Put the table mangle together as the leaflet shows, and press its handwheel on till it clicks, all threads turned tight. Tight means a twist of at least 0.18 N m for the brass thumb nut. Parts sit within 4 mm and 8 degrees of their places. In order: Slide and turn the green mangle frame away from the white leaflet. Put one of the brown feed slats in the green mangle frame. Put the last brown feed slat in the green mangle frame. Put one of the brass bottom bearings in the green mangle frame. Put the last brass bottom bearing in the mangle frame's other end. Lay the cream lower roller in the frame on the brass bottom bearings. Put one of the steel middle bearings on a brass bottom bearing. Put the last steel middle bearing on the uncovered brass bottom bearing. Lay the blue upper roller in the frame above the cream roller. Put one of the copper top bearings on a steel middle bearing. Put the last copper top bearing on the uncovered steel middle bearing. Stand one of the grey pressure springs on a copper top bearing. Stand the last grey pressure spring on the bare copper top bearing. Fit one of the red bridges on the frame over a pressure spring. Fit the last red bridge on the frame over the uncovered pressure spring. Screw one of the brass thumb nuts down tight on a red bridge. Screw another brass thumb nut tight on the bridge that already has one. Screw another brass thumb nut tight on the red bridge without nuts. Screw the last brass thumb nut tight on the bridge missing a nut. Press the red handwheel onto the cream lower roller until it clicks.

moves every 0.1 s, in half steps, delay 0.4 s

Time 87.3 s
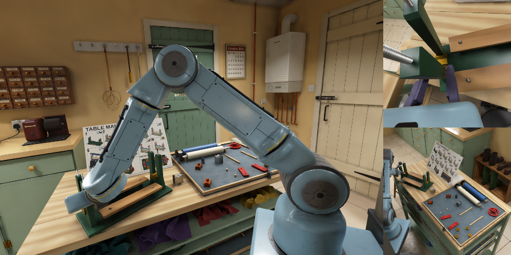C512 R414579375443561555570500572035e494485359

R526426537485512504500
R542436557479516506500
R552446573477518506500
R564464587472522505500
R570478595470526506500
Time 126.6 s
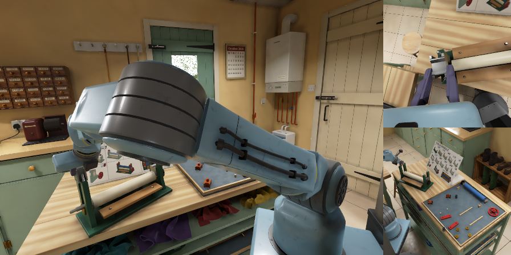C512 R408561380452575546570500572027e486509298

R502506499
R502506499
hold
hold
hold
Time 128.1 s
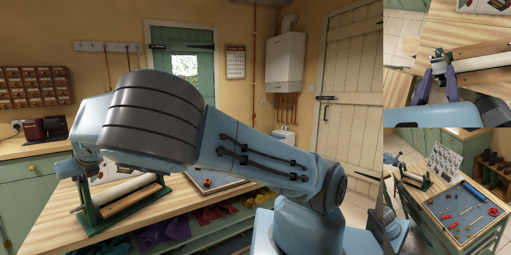C512 R408565380447567551570500572027e487511295

R500562500499500498500
R501568502
R500558500498500499500
R500540500
R500524500
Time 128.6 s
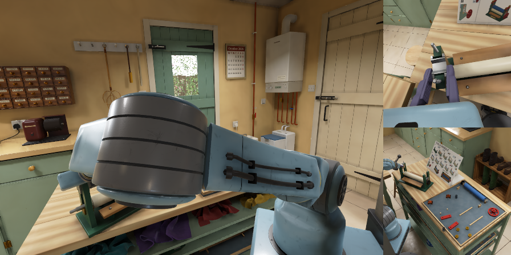C512 R408575380443559556570499572027e486518291

R502510499
hold
hold
R500500500500500500500
hold
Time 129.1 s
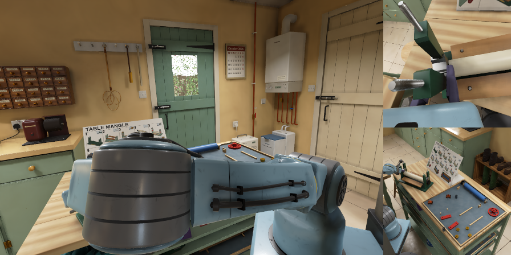C512 R408583381443560556570500572027e483527289

hold
hold
R500500500500500500510
R500500500500500500508
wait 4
R500488500
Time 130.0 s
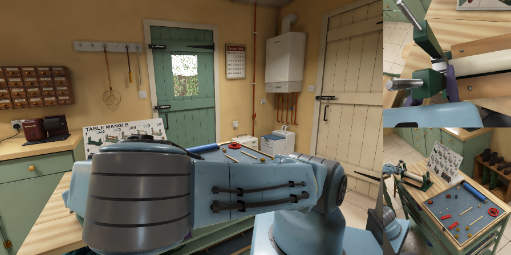C512 R408583381443560556570500572035e483527289

R502470501
R502444501497500497500
R500426500494500493500e524420527
R498434501489500490500e515452519
R499462496483500484500e500484515
R500472500480500480500e490498517
R502474501480500478500e488496524
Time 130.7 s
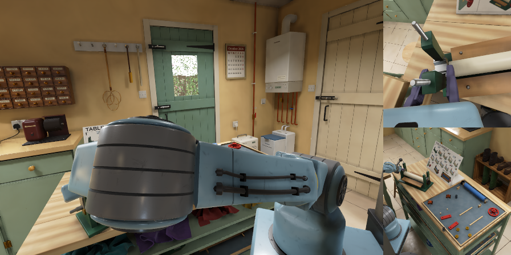C512 R408574381443562555570500572035e486514293

R500472500477500475500
R499466498472500470500
R504454501477500475500
R505442505488496487500
R509438510500488492500
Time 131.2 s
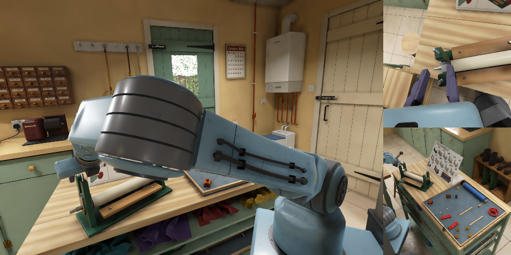C512 R408564380455578543570500572035e484510300

R516438523508478490500
R527444539511468485500
R539450554512460482500
R549468568515452479500e532440558
R556482580519444477500
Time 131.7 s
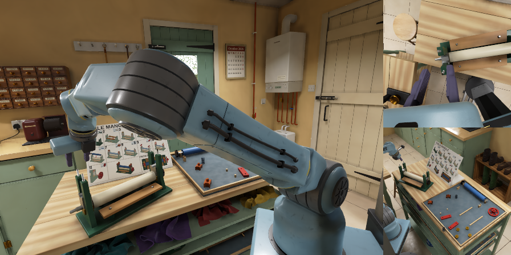C512 R410549382467589532565497576035e486500310

R562494587518438475500
R561508583518438475500
R557516578518438475516
R555520575518436475500
R555524575518434473500
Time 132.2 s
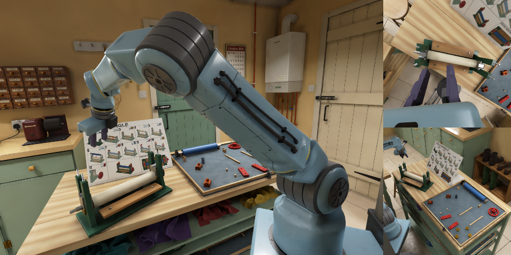C512 R423539400470590531523475594035e494485327

R552526573518436473500
R549526568516436475500
R551526569516434475500
R551524567516434475500
R548524566516434475500
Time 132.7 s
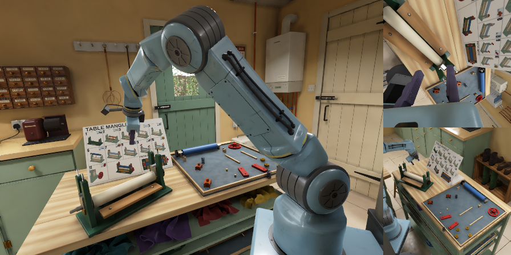C512 R438545422474592530459461582051e501478346

R549522568514434476500
R549520568514434476500
R548520566514434476500
R548522564514434476500
R549520568514434476500
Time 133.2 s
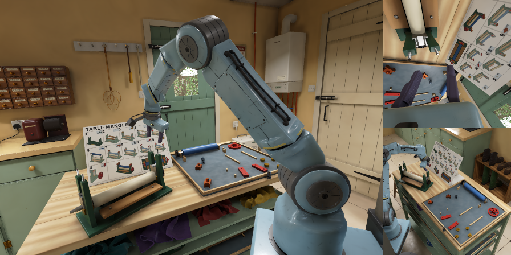C512 R452552440477593529412467534051e507476364

R549518568512434476500
R551518569512432476500
R552518571512432476500
R552518571510432477500
R552518571510434477500
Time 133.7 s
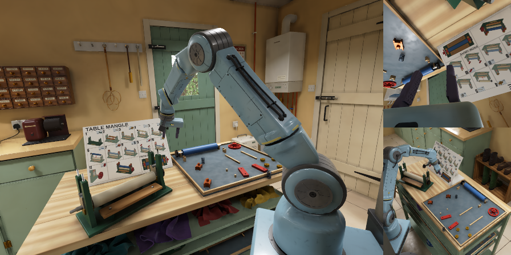C512 R465557459480594528405489470051e513478381

R557516576510432477500
R557516578510432477500
R558514582509434479500
R561514585509432479500
R567514590509432477500
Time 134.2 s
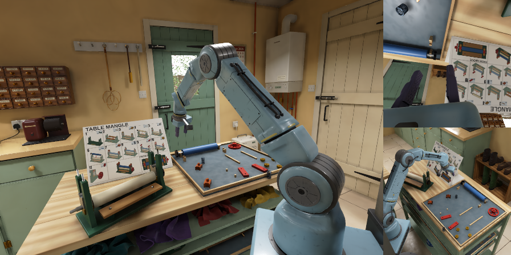C512 R479562479484595527443513419051e522484400

R568514596509434477500
R565512593506442482500
R564510589505454486500
R549506570504470493500
R531504546503486495500
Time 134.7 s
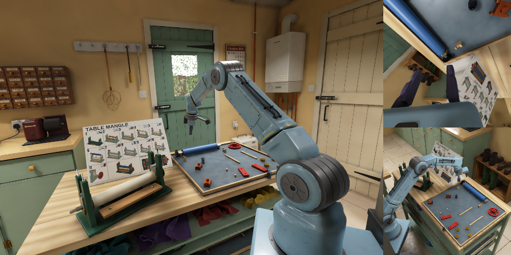C512 R498566505489596526513527405051e533497419

R517502525
R506500509500500500500
hold
hold
hold
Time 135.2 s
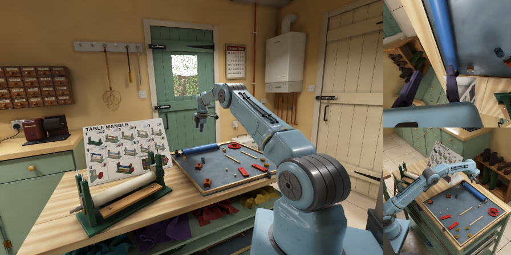C512 R510568521490596525537527411051e539513431

hold
hold
R500502500e493500498
hold
R500500500
hold
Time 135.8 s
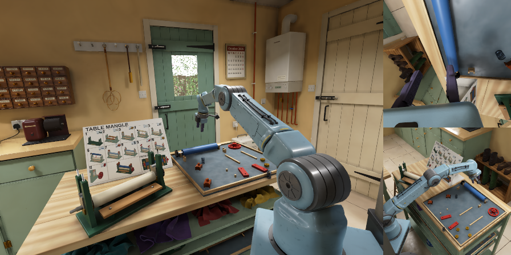C512 R510568522490596525537527411051e539514431

hold
R501502498
R502508493
R502530493
R501556496
R499574502
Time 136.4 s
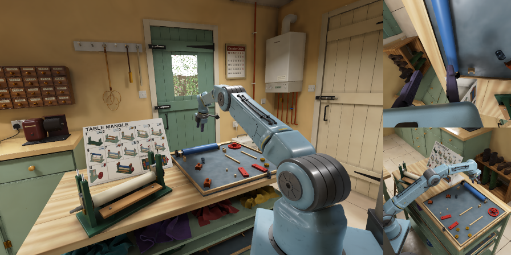C512 R510568522490596525537527411051e538513431

R497576505
R497560505
R499538504
R499516502
hold
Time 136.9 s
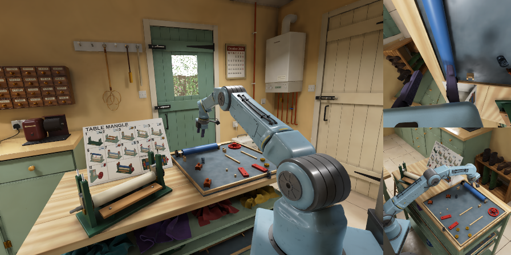C512 R510581521490596525537527411051e538516432

hold
hold
hold
R501508502
R501518502
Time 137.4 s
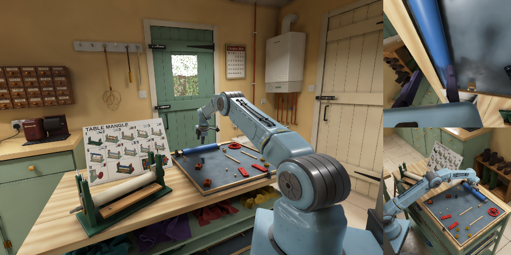C512 R510588522490596525537527411051e538519433

R499532504
R498544507
R496550509
R496550507
R497536505
R499522502
